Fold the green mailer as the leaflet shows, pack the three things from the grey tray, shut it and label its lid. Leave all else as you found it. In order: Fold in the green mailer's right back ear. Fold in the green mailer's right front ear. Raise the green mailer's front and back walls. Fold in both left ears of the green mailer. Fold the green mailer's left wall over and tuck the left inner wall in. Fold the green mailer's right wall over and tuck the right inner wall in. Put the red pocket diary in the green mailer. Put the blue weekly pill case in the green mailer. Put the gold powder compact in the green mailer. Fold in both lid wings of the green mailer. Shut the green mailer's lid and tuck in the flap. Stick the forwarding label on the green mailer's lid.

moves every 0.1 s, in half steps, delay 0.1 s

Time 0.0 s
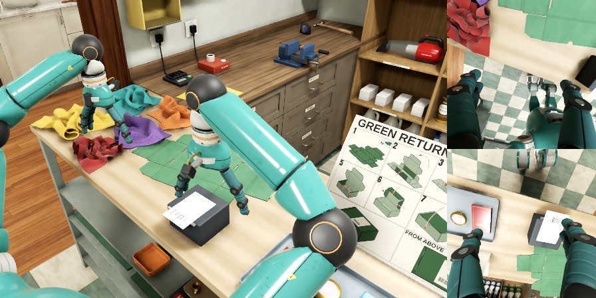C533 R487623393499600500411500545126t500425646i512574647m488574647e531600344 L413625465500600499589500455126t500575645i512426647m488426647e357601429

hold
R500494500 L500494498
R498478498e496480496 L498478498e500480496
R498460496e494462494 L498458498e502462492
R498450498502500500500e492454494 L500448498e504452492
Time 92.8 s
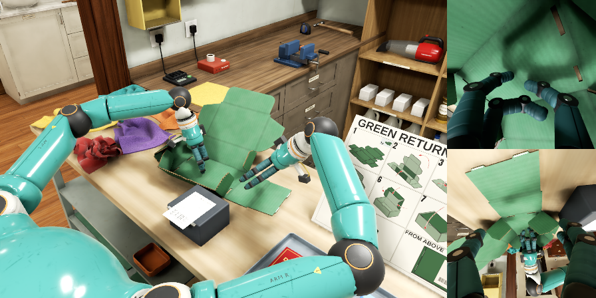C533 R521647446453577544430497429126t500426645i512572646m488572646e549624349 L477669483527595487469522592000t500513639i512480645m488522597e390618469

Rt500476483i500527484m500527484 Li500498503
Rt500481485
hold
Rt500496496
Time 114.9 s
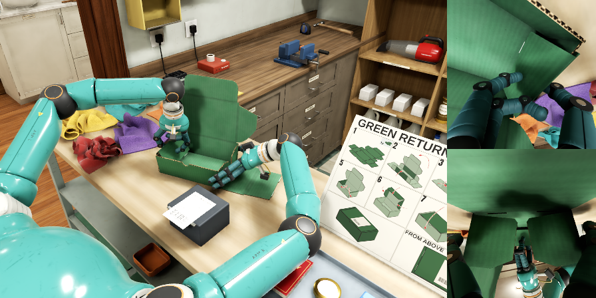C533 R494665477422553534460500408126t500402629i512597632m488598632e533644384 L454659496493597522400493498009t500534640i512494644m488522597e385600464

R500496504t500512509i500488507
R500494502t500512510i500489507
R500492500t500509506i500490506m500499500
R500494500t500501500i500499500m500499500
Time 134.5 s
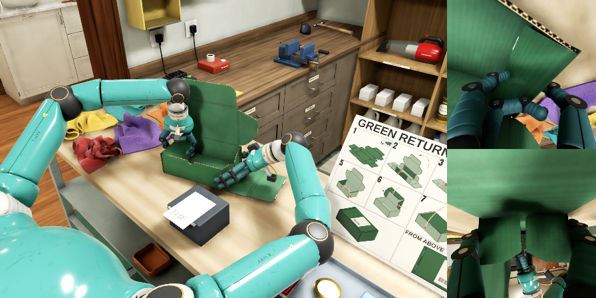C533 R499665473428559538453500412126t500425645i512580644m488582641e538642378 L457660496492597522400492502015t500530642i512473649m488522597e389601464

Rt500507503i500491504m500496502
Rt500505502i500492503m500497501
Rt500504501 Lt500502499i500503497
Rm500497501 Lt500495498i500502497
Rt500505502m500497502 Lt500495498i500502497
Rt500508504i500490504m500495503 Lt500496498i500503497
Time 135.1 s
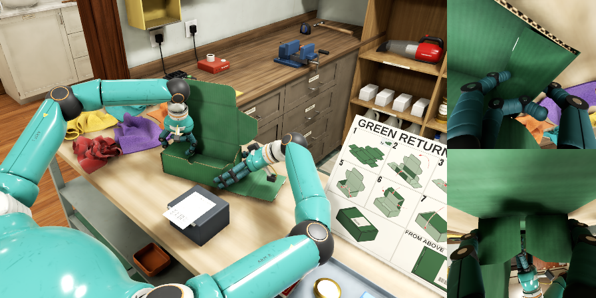C533 R499665473428559538453500412126t500424644i512580644m488581641e538642378 L457660496492597522400492502015t500530642i512475647m488522597e389601464

Rt500511504i500488504m500493503 Li500504498
Rt500511504i500489504 Li500504500
Rt500509503i500490504m500495502 Li500503502
Rt500510504i500489505m500495503
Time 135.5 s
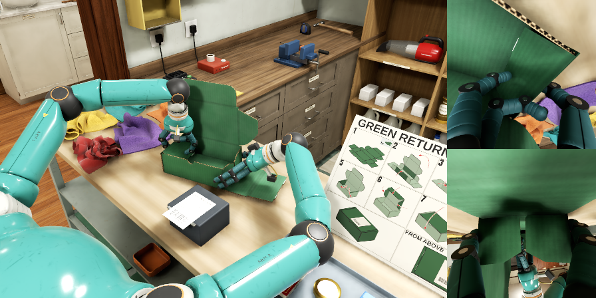C533 R499665473428558538453500412126t500425645i512579643m488581641e538642377 L457660496492597522400491502013t500529641i512476645m488522597e389601464

Rt500511504i500488505m500494503
Rt500510504
Rt500509503i500489504m500494503
Rt500507503i500490504m500496502
Rt500506502i500491504
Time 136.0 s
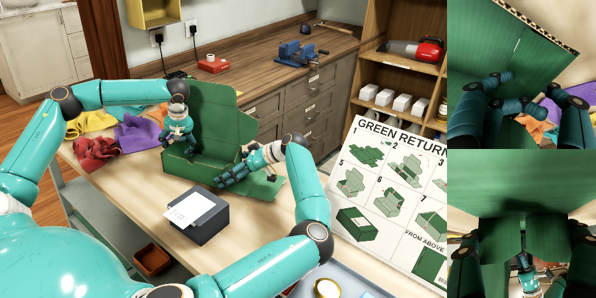C533 R499665473428559538453500412126t500424645i512580644m488581641e538642377 L457660496492597522400492502012t500529641i512478646m488522597e389601464

L500500500
Rt500506502i500492503m500497501 L496500504500498502500
Rt500505502 L492500506
R500500500 L490502506500496502500
Rt500507503i500491504m500496502 L492500504500496502500i500497500
Rt500510504i500490504m500495503 Lt500498499i500495500
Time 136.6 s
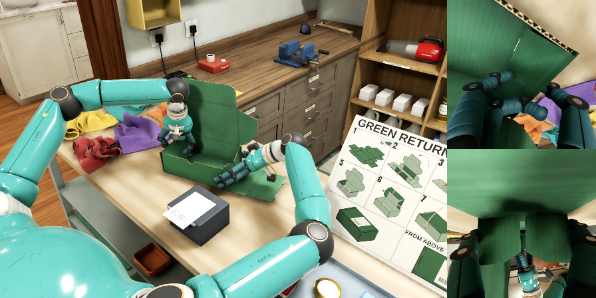C533 R499665473428558538453500412126t500424644i512579644m488581641e538642378 L456660496491597522400491501012t500528640i512478647m488522597e389601464

Li500494500
Rt500509503m500496502 L498502502m500501499
Rt500507503i500491504m500496502 Lt500498499i500499500
Rt500506502i500492503m500497501 Lt500498498i500503499
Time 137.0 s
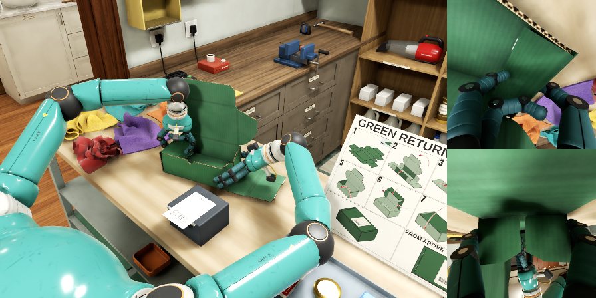C533 R499665473428559538453500412126t500424645i512579644m488581642e538642377 L456660497490597522400490500014t500527640i512472647m488521598e389601464

Rt500505502 Lt500502500i500502500
Rt500505502i500493503m500498501 Lt500492500i500509502
Ri500494503m500499501 Lt500483498
Ri500493503m500498501 Lt500484497
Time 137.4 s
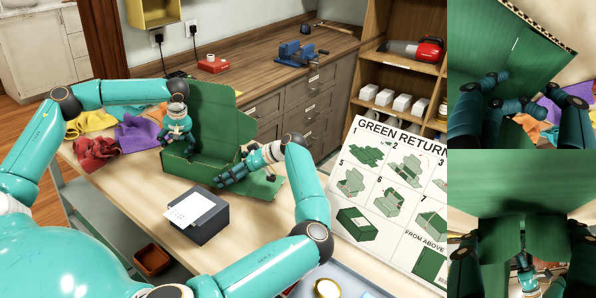C533 R499665473428559538453500412126t500424644i512579644m488581641e538642377 L456660497490597522401490500011t500526640i512474648m488522597e389601464

L500504502500500500500i500505500
Rt500505502i500494502 Lt500491497i499502500
Rt500504502m500499501 L502504500i499501500m500501502
Li498500500
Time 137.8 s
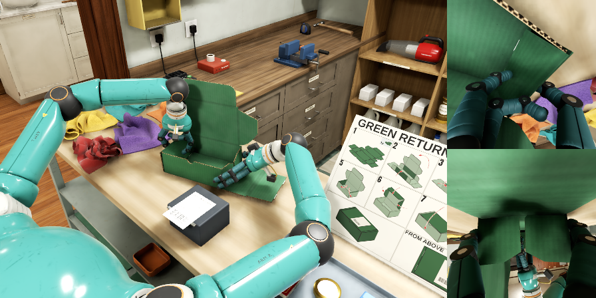C533 R499665473428559538453500412126t500423644i512579644m488581642e538642377 L455659497490597522401490500005t500521641i512477649m488522596e389601464

Rt500507503i500494503m500497502
hold
hold
Rt500505502i500494502m500498501 Lt500493497i500500498m500499500
Rt500504502i500495502 Lt500493496i500518495
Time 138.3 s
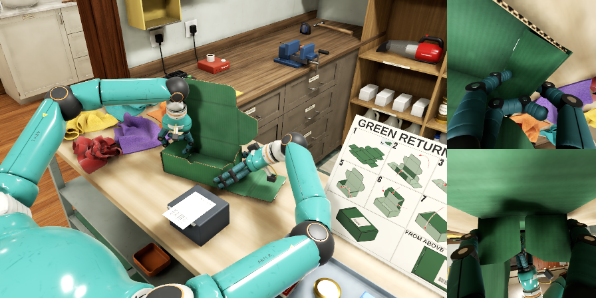C533 R499665473428559538453500412126t500423644i512579644m488582642e538642377 L455659497490597522401489500005t500521641i512476649m488522597e389601464

Rm500499500
hold
Ri500496502 Lt500491496m500501502
Ri500495502m500498501 Lt500490495m500502503
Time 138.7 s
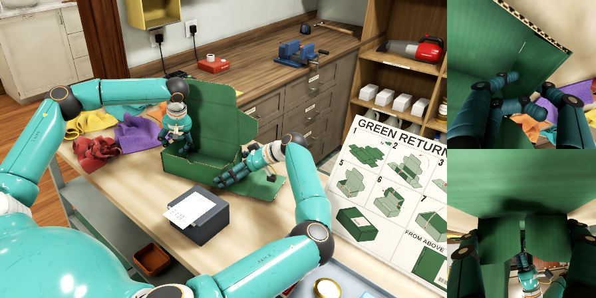C533 R499665473429558538453500412126t500422644i512579644m488582641e538642377 L455659497490597522401490500000t500521640i512489646m488521596e389601464

Rt500506502i500494502 Lt500489495m500502504
Rm500497501 Lt500488495m500502504
Rt500507503i500493503m500497502
Rt500510504i500491504m500495503
Rt500513504i500489504m500493503
Rt500512504i500490504
Rt500509503i500491504m500495502
Rt500508503m500497501 Lt500496500i500509496m500499498
Lt500492496i500517491m500498496
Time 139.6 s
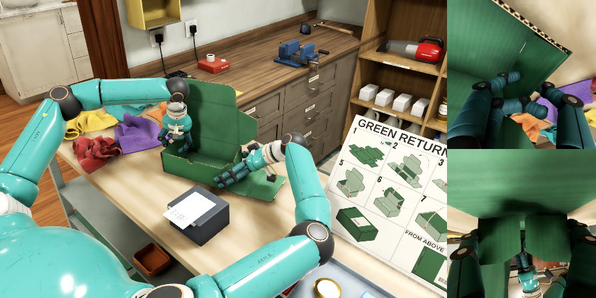C533 R499665473428559538453500412126t500424645i512579644m488580642e538642377 L455659497490597523401490500000t500521640i512490646m488523599e389601464

Rt500507503i500492503 Lt500491496i500516492m500497496
Rt500506503m500498502 Lm500498497
Rt500505502i500493502m500498501 Lt500490496m500500501
Ri500494502m500498501 Lt500490495m500502504
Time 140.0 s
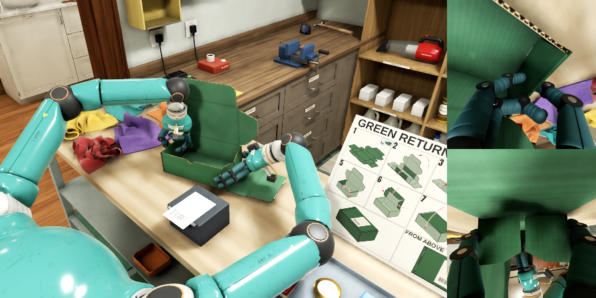C533 R499665473429559538453500412126t500424644i512579644m488581642e538642377 L455659497490597522401490500000t500520640i512499642m488520594e389601464

Rt500505502i500495502m500498501 Lm500503504
Rt500506502i500494503m500498501
Rt500508503i500492503m500496502 Lt500497499
Lt500494497m500501504
Lt500492496
Rt500508503 Lt500490495m500500505
Rt500509504i500491504m500495502 Lt500489495m500499505
L500506502500500498500t500488495
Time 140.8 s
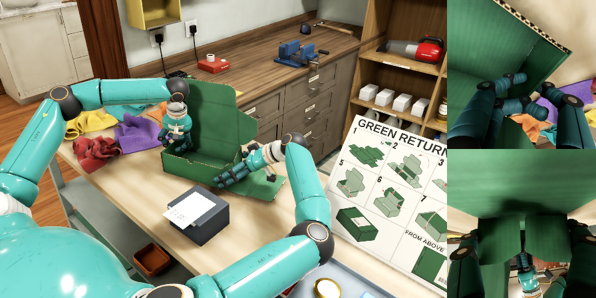C533 R499665473428559538453500412126t500424644i512579644m488581642e538642377 L456659497490597522401490500000t500521640i512500641m488523597e389601464

L500510500498502488500
Rt500508503m500497501 L500516500498504480500
Ri500492503m500498501 L500522500498504484500
Rt500507503i500493503m500499501 L500528500t500496499m500500499
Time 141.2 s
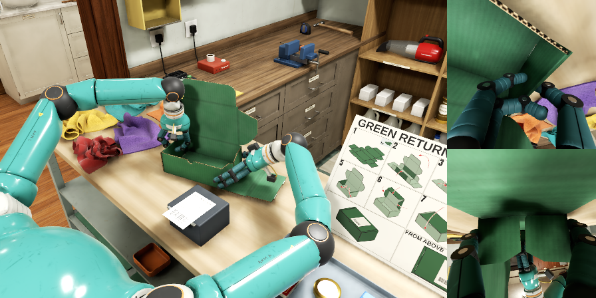C533 R499665473429559538452500412126t500423645i512579644m488580642e538642377 L456659497498597523400497501000t500521640i512501641m488522598e384601465

L500534500t500493497m500500498e496508504
Rt500506502i500494502 L500538500t500490495m500501498e504508504
L498536500496498506500t500487495m500502502
Rt500505502i500495502 L498538500496496512500t500484495m500503504
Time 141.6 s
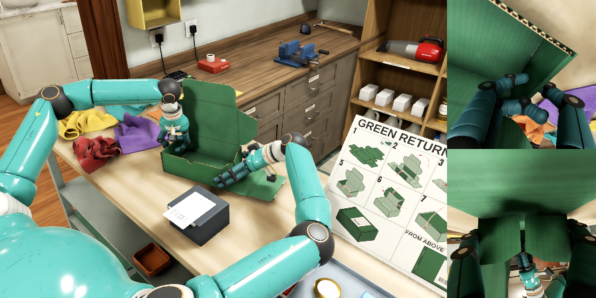C533 R499665473429558538453500412126t500423644i512579644m488581642e538642377 L456660497501597523400500502000t500523640i512503639m488521593e383601465

Rt500506503 L498538500498496516500t500482494m500503504
Rt500508503i500493503m500497501 L498538500498496516500
L498540500498496514500
L498540500498496514500
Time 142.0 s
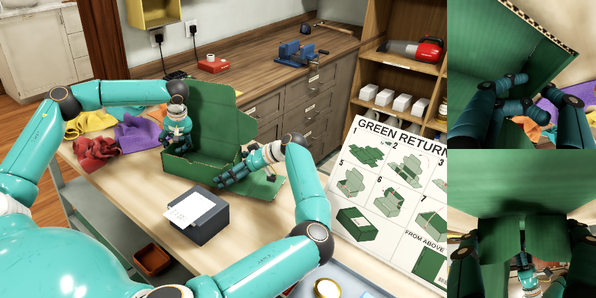C533 R499665473429559538453500412126t500423644i512579644m488581642e538642377 L456661497490597524401489500000t500522640i512502640m488523591e390601464

L498540500t500494499m500498509
Rt500509504i500492504m500496502 Lt500489496m500495513
Ri500491504 L496536500496498500500t500487495m500494514
Lt500485494
